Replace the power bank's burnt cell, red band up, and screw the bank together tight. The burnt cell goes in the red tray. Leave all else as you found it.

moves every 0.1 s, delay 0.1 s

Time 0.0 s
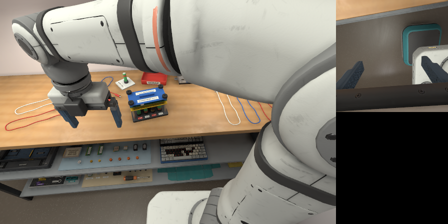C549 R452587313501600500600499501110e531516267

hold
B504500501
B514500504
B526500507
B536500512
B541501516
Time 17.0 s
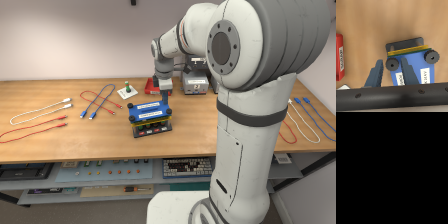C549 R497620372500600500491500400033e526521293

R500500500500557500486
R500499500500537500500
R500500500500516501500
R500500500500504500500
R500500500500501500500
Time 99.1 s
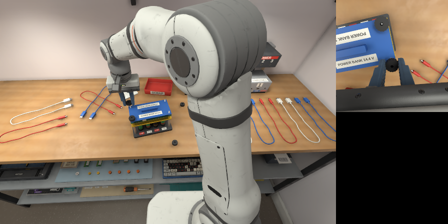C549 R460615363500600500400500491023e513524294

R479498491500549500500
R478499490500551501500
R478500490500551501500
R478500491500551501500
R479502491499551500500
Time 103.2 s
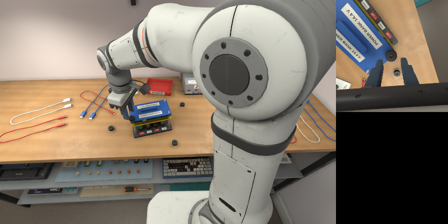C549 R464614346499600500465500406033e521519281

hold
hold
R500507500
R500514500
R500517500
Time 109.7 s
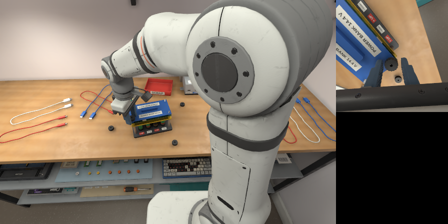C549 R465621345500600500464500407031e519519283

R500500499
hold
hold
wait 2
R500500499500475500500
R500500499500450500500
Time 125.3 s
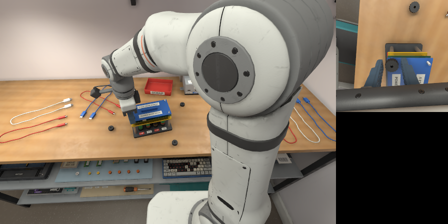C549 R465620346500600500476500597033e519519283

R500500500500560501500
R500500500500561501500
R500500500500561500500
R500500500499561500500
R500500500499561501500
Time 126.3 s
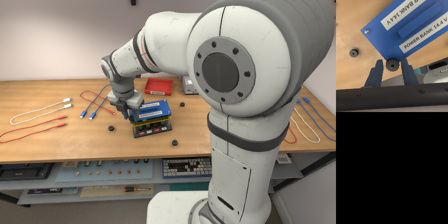C549 R465620346500600500587500451033e519519283

R500499500500561501500
R500500500500561501500
R500500500499561500500
R500500500499561500500
R500500500500557500486
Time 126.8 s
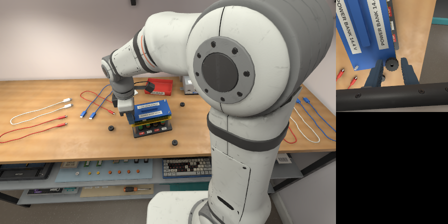C549 R465620346500600500506500400033e519519283

R500500500500537500500
R500500500500516500500
hold
hold
R500500499500500500500
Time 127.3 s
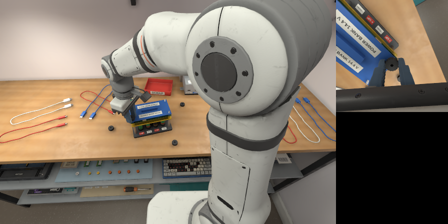C549 R465620346500600500461500408023e519520283

R500500499500500500495
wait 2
R500500500500475500500
R500500500500451500500
R500500500501440500500
R500500500501439500500
R500500500500438500500
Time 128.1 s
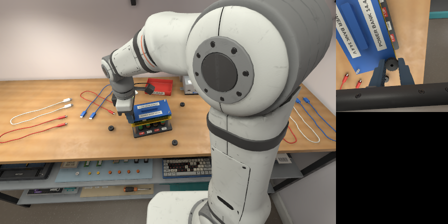C549 R465620345500600500527500404023e519519283

R500500501500438499500
R500500501501439500500
R500500501501439500500
R500500501501438500500
R499500501501438500500
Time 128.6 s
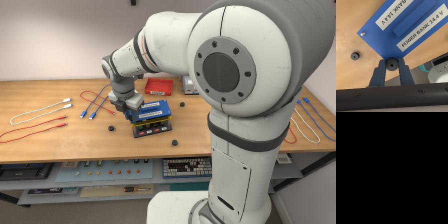C549 R465620345500600500599500483023e519519283

R499500501501439500500
R499500501501439500500
R499500501501438500500
R498500501501438500500
R498500501501439500500
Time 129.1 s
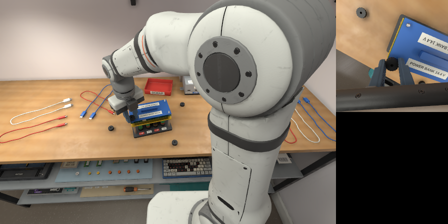C549 R465620345500600500567500574023e519519283

R498500501501439500500
R498500501501438500500
R498500500501438500500
R498500500501439500500
R498500500501439500500
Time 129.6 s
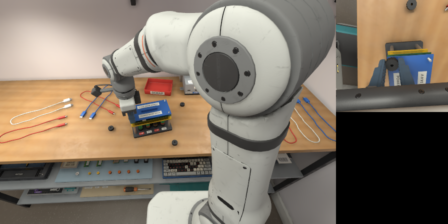C549 R465620346500600500462500593023e519519283

R498500499501438500500
R498500499501438500500
R499500499500439500500
R499499499500443500500
R499499499500463500500
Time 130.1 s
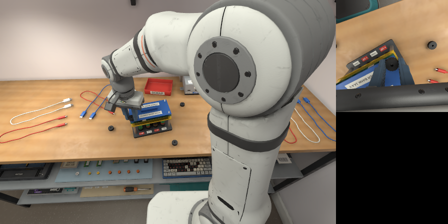C549 R465620346500600500400500496023e519519283

R499498499
R500497499
R500496499
hold
hold
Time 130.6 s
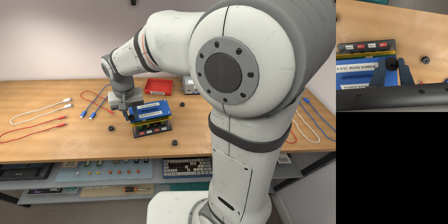C549 R465619346500600500403500474023e520519283

hold
R498491499500508500500
R495483498500519500500
R487485495500534500500
R479493493499546500500
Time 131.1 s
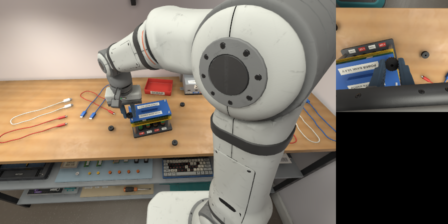C549 R463614345500600501400500493023e520519282

R475499492499552501500
R475500491500554501500
R475500491500554500500
R475502492500554500500
R477506492500554501500
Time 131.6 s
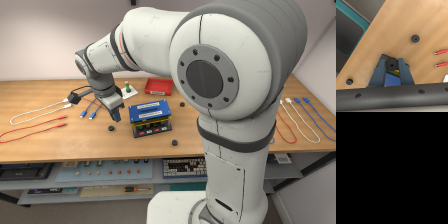C549 R450614341501600500436500577023e515520283

R479511492500554501500
R482519494499554501500
R485529496499553501500
R491540497500549501500
R496548498500544500500
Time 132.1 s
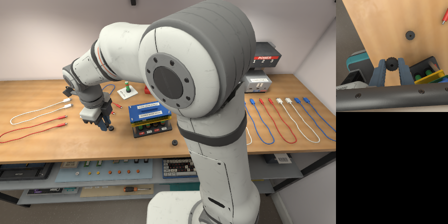C549 R440627337500600500536500593023e505524287

R499549500500539500500
R500543500500533501500
R501530500500521501500
R501518500500509500500
R500508500500503500500
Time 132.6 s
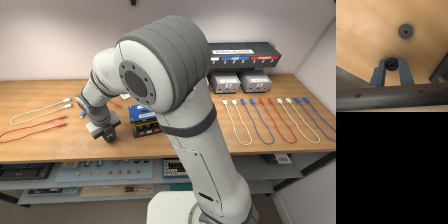C549 R440645337500600500575500566023e498528293

R500502499500501500515
hold
R500500500
hold
hold
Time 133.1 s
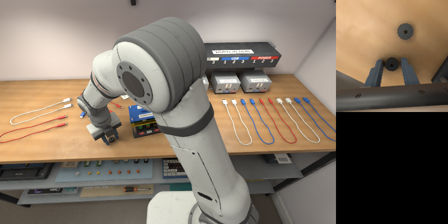C549 R440646337500600500576500565038e497529293

hold
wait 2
R500489500500502500500
R500476500500506500500
R500463500500516500500
R501455500500525500500
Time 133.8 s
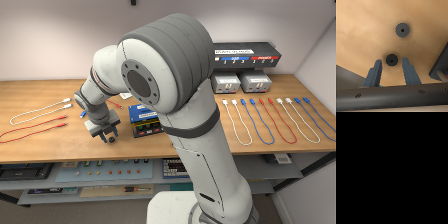C549 R440638337500600500583500557038e501527291

R502451501500532501500
R507451503500536501540
R518460509499541500540
R529471516499546500540
R538485521499548500540
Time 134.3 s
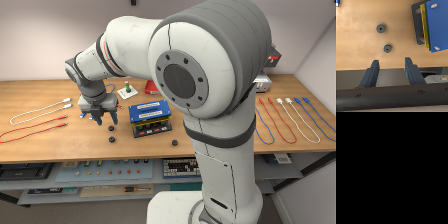C549 R446617340500600500600500499053e510522285

R543494523500547500540
R545499524500545500540
R545500525500544500535
R545500524500544499500
R543500523500542499500
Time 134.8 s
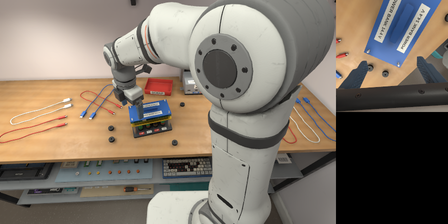C549 R468614352499600500566501425098e520520284

R533502517500534500500
R521504512500524500500
R510503506500513499500
hold
hold
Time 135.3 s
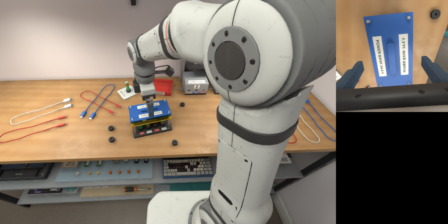C549 R481615359500600500525500403110e524519286

hold
R500509500
R500519500
R500524500
R500524500
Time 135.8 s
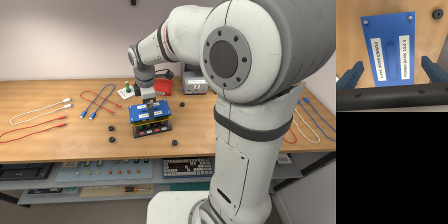C549 R481620359500600500525500403110e523520287

R500523499
R500520499
R500512500
hold
hold
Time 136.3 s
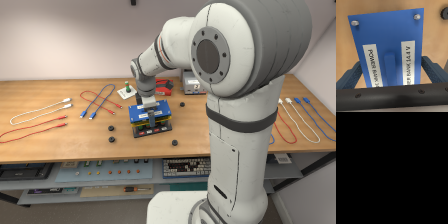C549 R481630359500600500525500403110e520521291

R500499499500499500473
hold
hold
hold
hold
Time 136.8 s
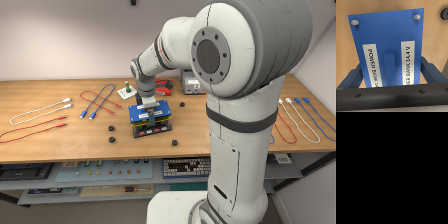C549 R481630359500600500526500403090e520521291

R500500500
hold
R500500500500500500492
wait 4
R500493500
R500486500
R500481500
R500479500
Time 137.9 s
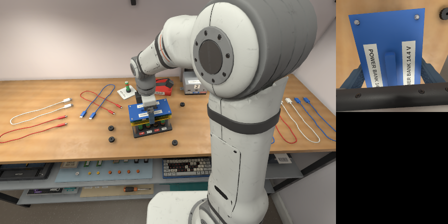C549 R481627359500600500526500403090e521521290

R500479500
R501480500
R505480500
R512480501
R529486503
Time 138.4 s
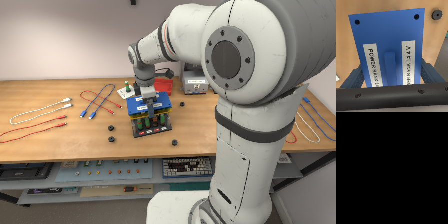C549 R482617359500600500526500403090e524519286

R544494506
R553499506500501500500
R554499506
R554499506
R554500507
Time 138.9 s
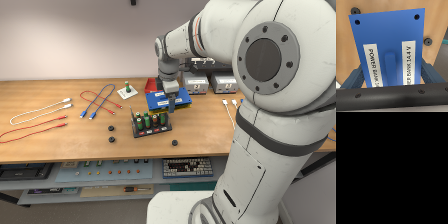C549 R503614361499600500525500403090e531518281

R554502507
R552507506
R542522505
R529538504
R515548502
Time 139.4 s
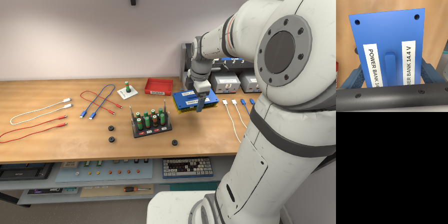C549 R530618364499600500525500403090e535518282

R506551501
R500546500
R499538500
R500525499
R500515499
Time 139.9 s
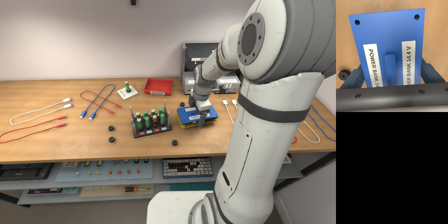C549 R534642365500600500525500403090e536521296

R500506499
R500502500500500500520
R500501500
hold
hold
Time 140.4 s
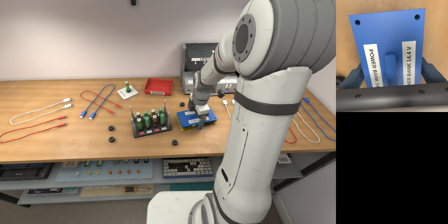C549 R534647365500600500525500403103e536523299

hold
hold
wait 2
R500488500
R500476500500500500460
R500467500501500500460
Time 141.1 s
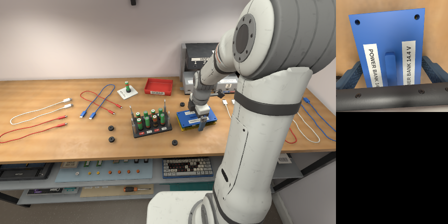C549 R534645365500600500525500403110e536522298

R500464500501500500460
R499456500500500500460
R495450498499500500460
R482454496500500500460
R467464493500500500460
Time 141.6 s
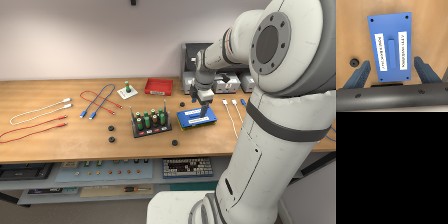C549 R532621365500600500525500403074e536518282

R455479491500500500460
R448492490500500500465
R445499489
R445500489
R446501489
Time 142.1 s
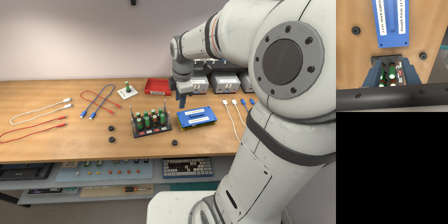C549 R507614359501600501525501403029e532517278

R448502489
R460506492
R474510495
R488508498
hold
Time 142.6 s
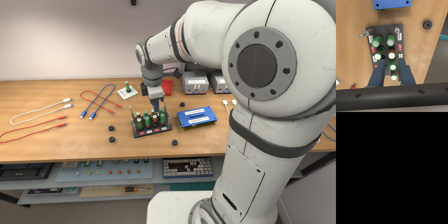C549 R487616355501600501525501403026e527518281

hold
hold
hold
hold
R500509500
R500519501
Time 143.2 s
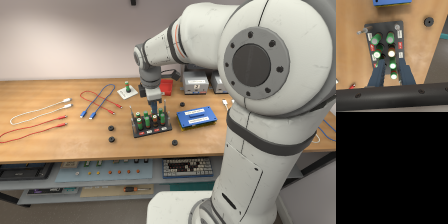C549 R486617355500600501525501403026e527518281

R500523501499500500500
R500522500
R500519500
R500516500
R501514500
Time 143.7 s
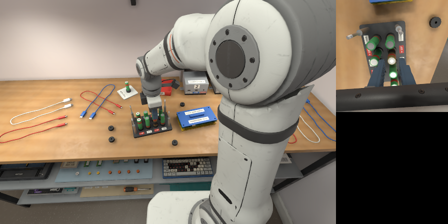C549 R486627356500600500525500403026e524519286

R500513500
R500508500
hold
hold
R500499500500499500488
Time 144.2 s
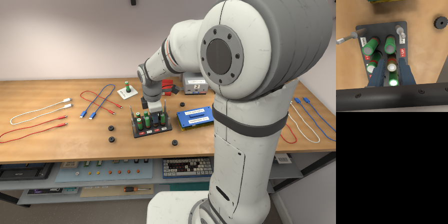C549 R486632356500600500525500403026e523520289

hold
hold
hold
hold
hold
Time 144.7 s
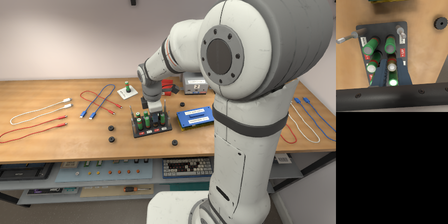C549 R486632356500600500526500403017e523520289

R500500500500500500495
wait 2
R500489500
R500478500
R500469499
R500467500
R500465500
